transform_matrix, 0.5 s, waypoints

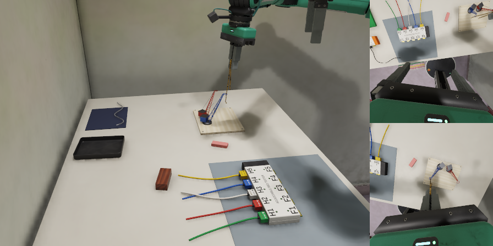R 625 54 220, 10 7 -99, 68 -73 2, 3. L 431 257 367, 0 0 -100, 0 -100 0, 110. Base. Camera 548 1080 528, 20 -87 -45, -98 -22 -2
right matrix: 0.726 0.681 0.097 0.625 0.678 -0.732 0.070 0.054 0.119 0.015 -0.993 0.220; gripper: 0.003
left matrix: 1.000 0.001 -0.002 0.431 0.001 -1.000 -0.002 0.257 -0.002 0.002 -1.000 0.367; gripper: 0.110
base: 0.000 0.000 0.000

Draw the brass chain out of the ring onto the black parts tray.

right matrix: 0.723 0.681 0.119 0.630 0.678 -0.732 0.068 0.059 0.134 0.031 -0.991 0.290; gripper: 0.006
left matrix: 1.000 0.001 -0.001 0.431 0.001 -1.000 -0.001 0.257 -0.001 0.001 -1.000 0.367
